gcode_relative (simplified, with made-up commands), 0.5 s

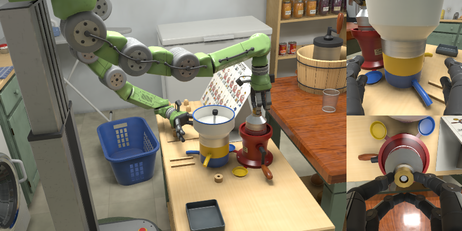R 675 -28 229, 7 -1 -100, 6 100 0, 25, tips 18 -21 146, 18 20 146, -18 6 141, -18 -6 141. L 435 92 100, 50 -86 -10, -86 -50 0, 126, tips 18 74 147, 18 -74 147, -18 -74 147, -18 73 147. Base. Camera 223 -1206 856, 8 88 -46, 99 -13 -7

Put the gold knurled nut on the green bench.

T1 G91 G1 X-9.8 Y14.7 Z0.2 A0.5 B0.0 C63.2 S10.3
T1 M100 (thumb) 0.4 0.4 0.0
T1 M100 (index) 0.0 0.9 -0.1
T1 M100 (middle) 0.0 0.4 -0.1
T1 M100 (ring) 0.0 -0.4 -0.1
T2 G91 G1 X0.0 Y0.0 Z0.0 A0.0 B0.0 C0.0 S126.0
